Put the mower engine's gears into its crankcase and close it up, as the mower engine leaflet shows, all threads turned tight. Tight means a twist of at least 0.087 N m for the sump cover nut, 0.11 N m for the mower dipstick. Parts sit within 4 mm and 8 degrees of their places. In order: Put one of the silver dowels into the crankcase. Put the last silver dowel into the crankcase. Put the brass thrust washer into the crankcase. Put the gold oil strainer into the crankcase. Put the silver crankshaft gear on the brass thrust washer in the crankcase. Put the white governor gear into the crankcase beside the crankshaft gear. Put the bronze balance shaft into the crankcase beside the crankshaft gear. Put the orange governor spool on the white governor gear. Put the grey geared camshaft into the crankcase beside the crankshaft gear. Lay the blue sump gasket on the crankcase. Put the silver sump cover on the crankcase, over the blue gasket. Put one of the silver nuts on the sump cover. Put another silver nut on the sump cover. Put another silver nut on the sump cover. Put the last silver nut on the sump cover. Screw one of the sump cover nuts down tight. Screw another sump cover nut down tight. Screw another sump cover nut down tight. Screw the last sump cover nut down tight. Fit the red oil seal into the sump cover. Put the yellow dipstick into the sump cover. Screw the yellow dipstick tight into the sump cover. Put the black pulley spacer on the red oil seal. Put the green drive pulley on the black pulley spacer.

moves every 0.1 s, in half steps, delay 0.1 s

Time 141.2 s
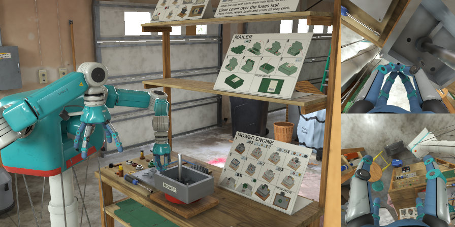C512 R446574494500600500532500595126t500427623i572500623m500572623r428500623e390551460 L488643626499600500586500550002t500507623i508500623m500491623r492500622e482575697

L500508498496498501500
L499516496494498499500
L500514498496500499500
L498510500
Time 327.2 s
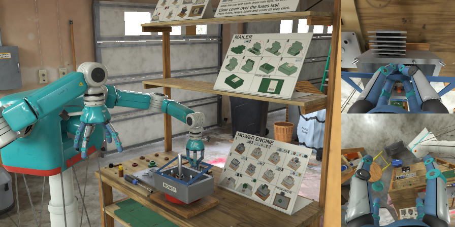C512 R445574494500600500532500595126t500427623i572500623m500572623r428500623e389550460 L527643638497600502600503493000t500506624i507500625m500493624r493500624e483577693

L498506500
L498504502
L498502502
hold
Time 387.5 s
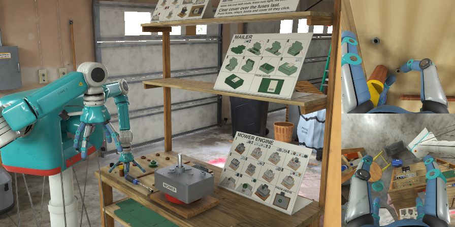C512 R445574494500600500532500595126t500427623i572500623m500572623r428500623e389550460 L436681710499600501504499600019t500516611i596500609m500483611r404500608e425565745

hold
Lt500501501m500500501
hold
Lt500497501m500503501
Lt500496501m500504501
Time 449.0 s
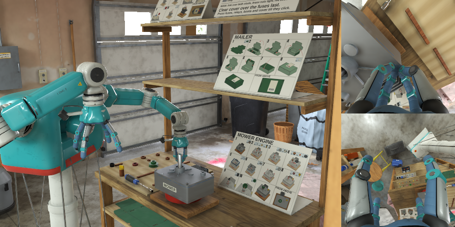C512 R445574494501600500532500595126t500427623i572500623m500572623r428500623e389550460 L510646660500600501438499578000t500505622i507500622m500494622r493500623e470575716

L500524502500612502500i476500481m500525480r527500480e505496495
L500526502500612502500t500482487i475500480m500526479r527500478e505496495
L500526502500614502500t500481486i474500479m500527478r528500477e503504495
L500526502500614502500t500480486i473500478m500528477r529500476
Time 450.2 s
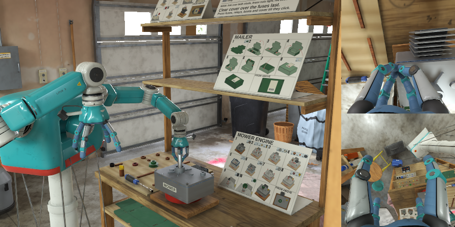C512 R445574494501600500532500595126t500427623i572500623m500572623r428500623e389550460 L510646660500600501596501473000t500505622i507500622m500494622r493500623e471571716

L502526500500584502500e505504493
L502526500500540502500m500532471
hold
hold
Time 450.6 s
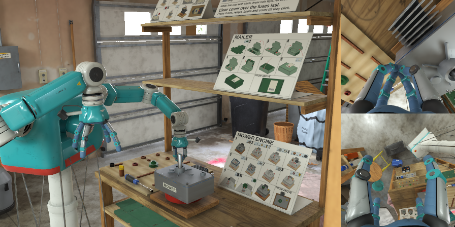C512 R444573494501600500532500595126t500427623i572500623m500572623r428500623e389550460 L510646660499600501566501425000t500506622i507500622m500494623r494500622e471569715

Lt500477483
L502516500t500480486i473500478m500528476r528500477
L502508500t500493494i488500490m500513489r512500490
L502502500t500508500i505500499m500495499r494500499
L500496500t500512501i511500501m500489501r488500501
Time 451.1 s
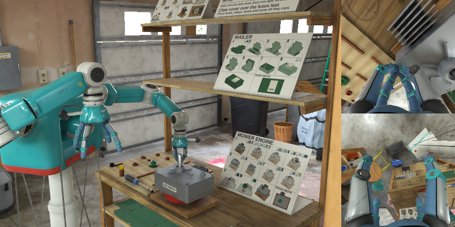C512 R445574494500600500532500595126t500427623i572500623m500572623r428500623e389550460 L510646660499600501565502424000t500506622i507500621m500493622r494500622e471569715

L500492500
hold
L498494502r496500501
hold
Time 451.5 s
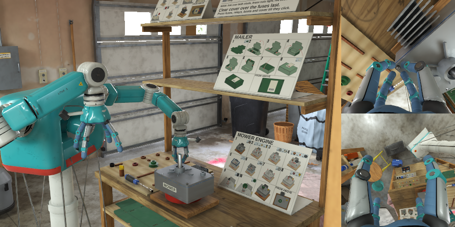C512 R445574494500600500532500595126t500427623i572500623m500572623r428500623e389550460 L510645660499600501565502424020t500517623i517500623m500483623r483500623e471569716

hold
hold
L503476493500480500500t500501500i501500500m500499500r499500500
L511458483500454500500
L519466476500426500500m500499500
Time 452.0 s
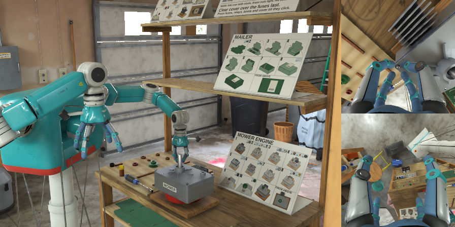C512 R445574494500600500532500595126t500427623i572500623m500572623r428500623e389550460 L510643659499600501569502428021t500518623i518500623m500483623r482500623e471568715

L524482468500402500500
L524492468500392500500
L522494469500388500500e520504469
L521494471500388500500e518504470
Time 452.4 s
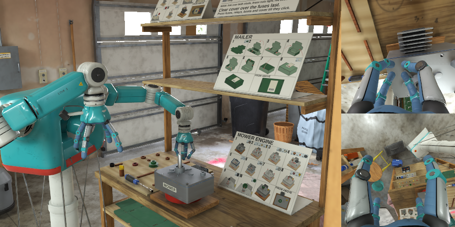C512 R446574494500600500532500595126t500427623i572500623m500572623r428500623e389550460 L516638653498600500599502487023t500518623i519500623m500482623r482500623e475569710

L519494474502390500500
L518496476502390500500
L518496476500388498500
L518494478500388498500
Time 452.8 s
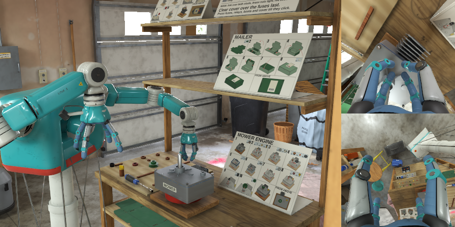C512 R445574494500600500532500595126t500427623i572500623m500572623r428500623e389550460 L520638647498600501576501565023t500518623i519500623m500482623r482500623e479571704

L516496478500390500500
L516496478500390500500e513502473
L516496478500388500500
L516494478500388500500
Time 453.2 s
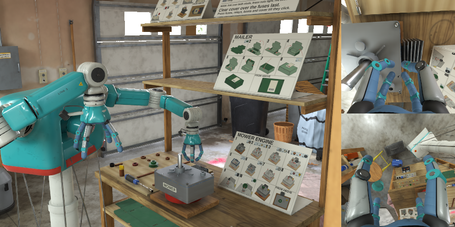C512 R445574494500600500532500595126t500427623i572500623m500572623r428500623e389550460 L525638642499600501502499600023t500518623i519500623m500482623r482500623e481572698

L516494478500388500500
L516496478500390498500
L516496478500390498500
L516494478500390500500
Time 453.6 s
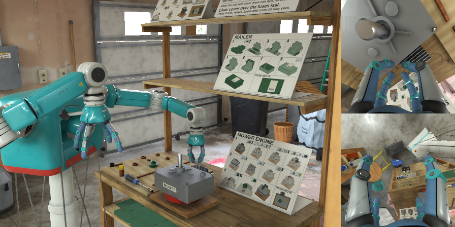C512 R445574494500600500532500595126t500427623i572500623m500572623r428500623e389550460 L529637637499600501427499568023t500518623i519500623m500482623r481500623e483574693

L516494478500390500500e508502470
L516496478500388500500e508498470
L516496478500388500500
L516496476500390498500
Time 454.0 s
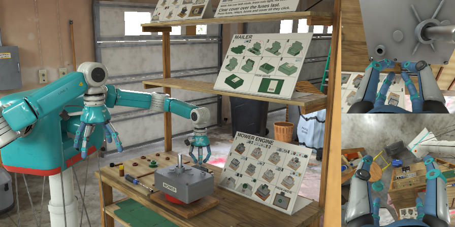C512 R446574494500600500532500595126t500427623i572500623m500572623r428500623e389550460 L533637633499600501400499491023t500518623i519500623m500482623r481500623e485575686

L518494476500390498500
L519494476500388500500
L519496476500390500500
L519498474500388498500
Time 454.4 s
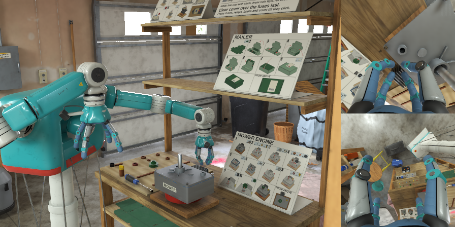C512 R445574494500600500532500595126t500427623i572500623m500572623r428500623e389550460 L537636627499600501440500420023t500518623i519500623m500482623r481500623e487577678

L521502471500390498500e503498454
L521512471500390498500
L518526476500394498500
L511538483500420500500
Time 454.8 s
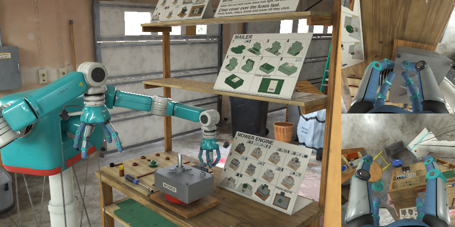C512 R445574494500600500532500595126t500427623i572500623m500572623r428500623e389550460 L542638621499600501520501402023t500518623i519500623m500482623r481500623e488577668

L505540493500450500500
L502526498500476498500
hold
hold
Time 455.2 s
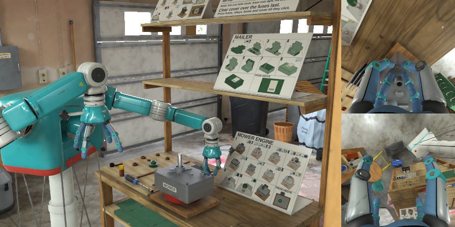C512 R446574494500600500532500595126t500427623i572500623m500572623r428500623e389550460 L544646619499600501559501419023t500518623i519500623m500482623r481500623e486581661

hold
L498498502t500496500i496500500m500505500r504500500
L499498504m500506500r505500500
L499498504t500495500i495500500r505500500
Lt500495500i495500500m500506500r506500500
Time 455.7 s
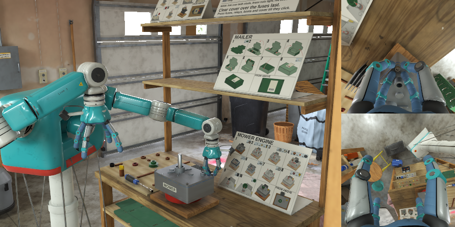C512 R446574494500600500532500595126t500427623i572500623m500572623r428500623e389550460 L544646619500600501559501419018t500516623i517500623m500484624r484500623e486582661

Lt500495500i495500500m500506500r506500500
L498498500502508500500t500495500i495500500m500506500r506500500
L498500500502546500500t500501500i495500500m500506500r506500500
L498500500500588500500i497500500m500502499r502500499
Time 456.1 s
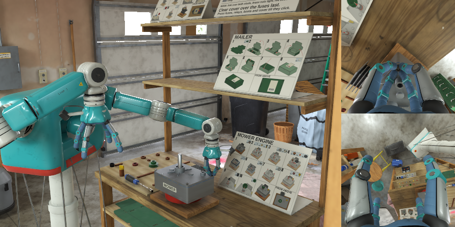C512 R446574494500600500532500595126t500427623i572500623m500572623r428500623e389550460 L544646619500600501557501418008t500512624i512500623m500490624r489500624e486582661

L498504502500608502500t500494497i494500496m500508495r507500496
L498506500500612502500t500489495i487500492m500514491r513500492
L498504498500614500500t500486493i483500489m500518489r517500489e502496502
L498504498500614500500
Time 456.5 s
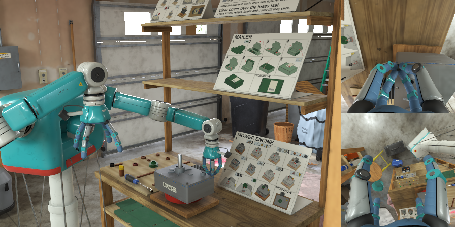C512 R445574494500600500532500595126t500427623i572500623m500572623r428500623e389550460 L544646619499600501487501401006t500511623i511500623m500491623r491500623e486581660

L498502498500614500500t500489494i484500491m500517490r515500491
L498502498500612502500
L498502498500612502500r514500492
L497502496500614500500
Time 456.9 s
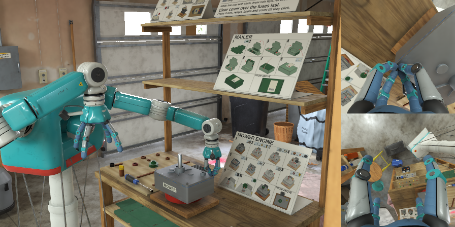C512 R445574494500600500532500595126t500427623i572500623m500572623r428500623e389550460 L544646620500600501417500444005t500510623i512500623m500492623r493500622e487580661

L495502497500612500500e502494500
L493504497502614502500i481499489m501517490
L491504498503614504500i480499488m501515491r514499492
L486506501503614504500i479499488m500515491r515500491
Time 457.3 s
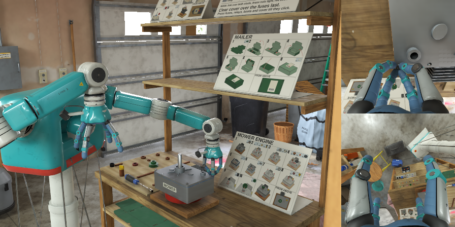C512 R446574494500600500532500595126t500427623i572500623m500572623r428500623e389550460 L546646619501600501403501524005t500513624i514500625m500494622r493500622e487579661

L485506507503614504500t500483492i480499488r512500493
L489508508502616502500t500488494i495500498m500506496r508500495
L491510508502614502500
L492510510502612502500m499507496r510500494e503498504
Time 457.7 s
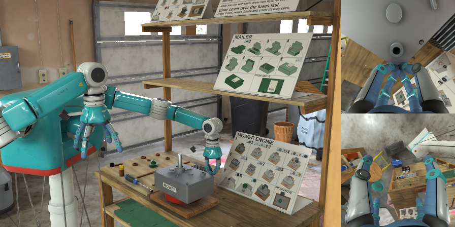C512 R445574494500600500532500595126t500427623i572500623m500572623r428500623e389550460 L545646618501600500455500589002t500513624i507500621m500497621r493500622e487579660

L494510509504612501500t500487494i494500497m499509495
L496510509504612501500t500487493m499510494r512500493
L498510511502612502500t500486493i492500496m499510494
L498510511502612502500t500485491i491499495m499511493r514499491
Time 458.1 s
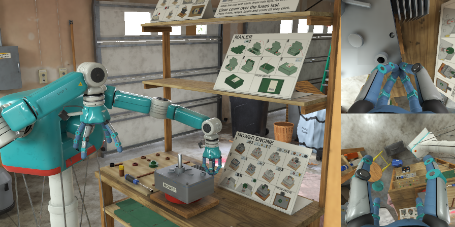C512 R445574494501600500532500595126t500427623i572500623m500572623r428500623e389550460 L544646618500600501536499593002t500513624i508500622m500497620r493500622e487578660

L500510508502612502500i491499495m498512493r514499491
L502510508502612500500i491499495m498512492r514499491
L502510508502612500500i491499495m498512492r514499491
L503510505502612500500i491499495m498512492r514499491e500498498
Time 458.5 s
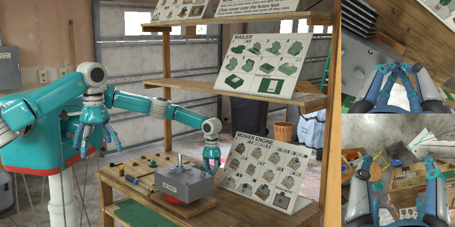C512 R445574494501600500532500595126t500427623i572500623m500572623r428500623e389550460 L544646619499600501594500535002t500513624i508500622m500497620r493500622e487578661

L503510504502614500500i492499495m498512492r514499491e502496498
L502510502500606500500i492499495m497512492r514499491
L504510501500566500500i492499495m497512492r514499491
L502510500500524500500t500485491i492499496m497512492r514499491
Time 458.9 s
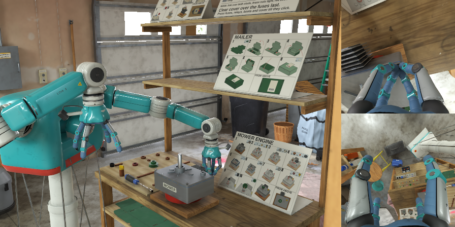C512 R445574494501600500532500595126t500427623i572500623m500572623r428500623e389550460 L544646619500600501589501455002t500513624i508500622m500497620r493500622e487577661

Li492498496m497512492r514499491
Li492498496m497512492r514498491
Lt500488494i494499497m498509494r511499493
Lt500496498i498500499m499503498r504500498
Lt500501500i501500500m500499500r499500500
Lt500502500i502500500m500498500r498500500
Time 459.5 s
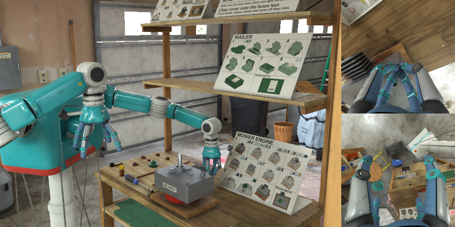C512 R445574494501600500532500595126t500427623i572500623m500572623r428500623e389550460 L544646619500600501584501446003t500513624i508500621m500497620r493500622e487577661

Lt500503499i504500500m500496500r496500500
Lt500504499i505500500m500494501r496500500
Li507500501m500488503r493500500
Lt500501500i507500502m500485505r492500501
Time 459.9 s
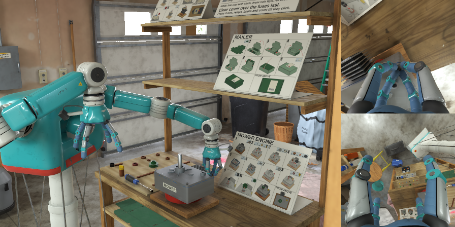C512 R445574494500600500532500595126t500427623i572500623m500572623r428500623e389550460 L544647619500600501584501446010t500517623i512500621m500494619r489500622e487578661

L500500500500492500500t500499500i504500502m500487504r492500502
L498492500500454500500m500491503r492500503
L498486500500412500500m500493503r493500503
L498488500500392498500r498500501
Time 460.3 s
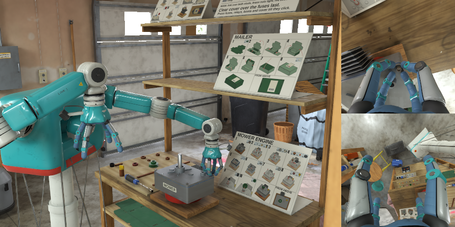C512 R445574494500600500532500595126t500427623i572500623m500572623r428500623e389550460 L544646619499600501594501467021t500517623i517500623m500482623r482500623e487578661

L498494498500388498500r501500500
L496498499498386500500r503500500e500498500
L498498500498388500500m500499501
L500496502500388498500m500502500r502500500
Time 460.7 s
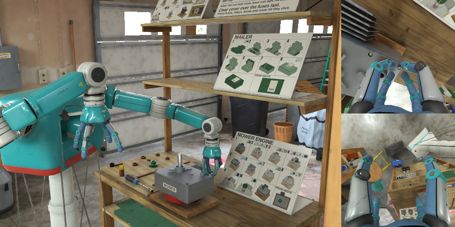C512 R445574494500600500532500595126t500427623i572500623m500572623r428500623e389550460 L544645619499600501587500549024t500517623i517500623m500480624r482500624e487577661

L498498500500388500500m500503499
L498496500500388500500m500503499
L498496500500388500500
L498496500500388498500e502496502
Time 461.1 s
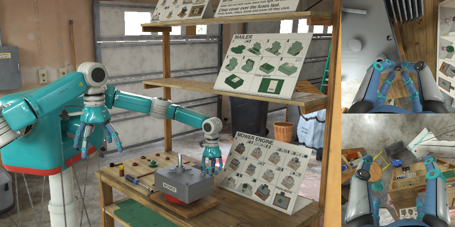C512 R445574494500600500532500595126t500427623i572500623m500572623r428500623e389550460 L544645619499600501522499598021t500517623i517500623m500482624r483500624e487578661

L498498500500388498500
L498496500500388498500
L498498500498388500500
L498498500498388500500
